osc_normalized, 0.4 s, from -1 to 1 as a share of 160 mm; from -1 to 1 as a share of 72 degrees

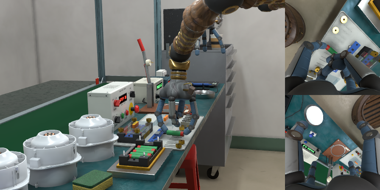R 622 -349 275, 0 0 -100, 0 100 0, 195, tips 0 -110 179, 109 0 179, 0 109 179, -109 0 179. L 602 289 39, 2 18 -98, 11 98 18, 0, tips 0 -15 156, 40 0 180, 0 25 112, -40 0 180. Base. Camera 272 1627 426, 32 -93 -18, -95 -32 -3

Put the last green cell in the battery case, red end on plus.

[0.000, 0.000, 0.000, 0.000, 0.000, 0.000, -1.00, 0.000, 0.000, 0.000, 0.000, 0.000, 0.000, 0.000, 0.000, 0.000, 0.000, 0.000, 0.000, 0.000, 0.028, 0.249, 0.004, 0.005, 0.007, 1.00, 0.000, 0.000, 0.000, 0.000, 0.000, 0.000, 0.000, 0.000, 0.000, 0.000, 0.000, 0.000, 0.000, 0.000, 0.000]
